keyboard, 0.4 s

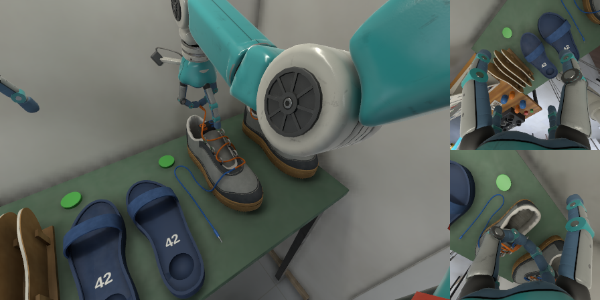R -64 291 451, -7 99 10, 82 0 57, 0, tips 0 -6 111, 82 0 119, 0 6 111, -82 0 118. L -309 150 193, 0 100 0, 81 0 59, 126, tips 0 73 123, 73 0 123, 0 -73 123, -73 0 123. Base. Head -36 44. Camera 462, 0 70 71, 100 0 0

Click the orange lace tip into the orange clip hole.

R> f29 w17 k3 l2
